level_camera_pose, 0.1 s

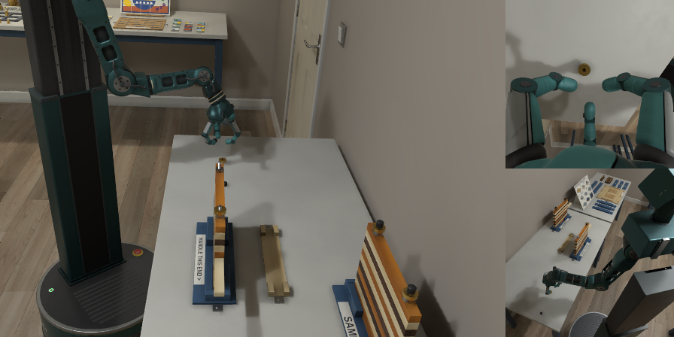R -69 786 1533, -1 100 0, -96 -1 28, 42, tips 0 -29 136, 25 15 136, -25 15 136. Base. Camera 864, 3 50 87, 100 -6 0
R483696633499600500404499528042t500500500i500500500m500500500 B500500500

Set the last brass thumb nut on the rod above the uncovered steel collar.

R485702634500600500402500521041t500501499
